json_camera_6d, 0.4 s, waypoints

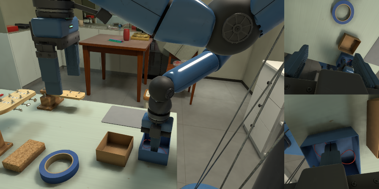R 43 183 635, -6 89 45, -97 -16 19, 1. L -166 -35 399, -6 89 45, 2 -44 90, 94. Camera 483, 6 -89 -45
{"right": {"position": [0.043, 0.183, 0.635], "rotation": [-0.244, 0.420, -0.874, -0.968, -0.159, 0.194], "gripper": 0.001}, "left": {"position": [-0.166, -0.035, 0.399], "rotation": [-0.998, -0.063, -0.003, 0.025, -0.445, 0.895], "gripper": 0.094}}

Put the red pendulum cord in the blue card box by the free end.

{"right": {"position": [0.043, 0.183, 0.635], "rotation": [-0.244, 0.420, -0.874, -0.968, -0.159, 0.194], "gripper": 0.022}, "left": {"position": [-0.166, -0.035, 0.399], "rotation": [-0.998, -0.063, -0.004, 0.025, -0.445, 0.895], "gripper": 0.094}}
